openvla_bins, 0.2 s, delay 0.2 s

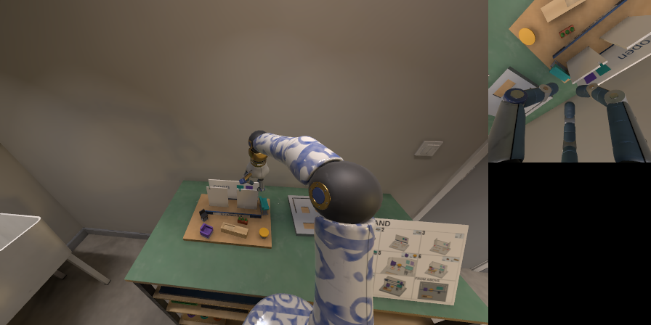R 56 94 731, 2 65 76, -32 -72 62, 29, tips 0 -28 145, 17 10 144, -17 10 144. Base. Camera 1621, 0 -81 -58

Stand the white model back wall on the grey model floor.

99 119 157 134 143 149 58 128 122 131 138 134 133 117 134 133 128 128 128
